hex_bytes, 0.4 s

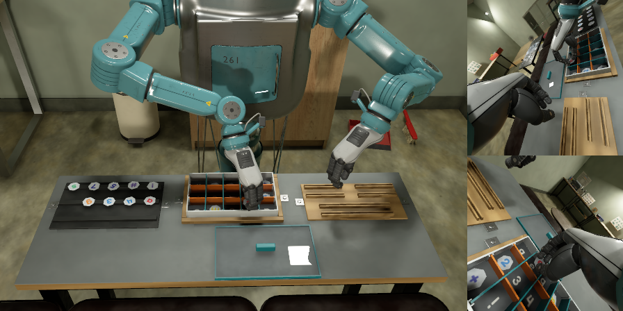R 48 743 689, 0 100 -2, 34 -2 -94, 9, tips 16 37 123, 24 60 124, 6 62 124. L 257 666 689, 0 100 0, 75 0 67, 12, tips 13 -33 124, 21 -61 125, 4 -61 125. Base. Camera 784, 1 66 75, 100 -1 0

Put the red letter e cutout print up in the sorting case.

800800800800800800AB47E46E183E80689F81780189E823800800800800800800DDC800800800800800800800800800800800800
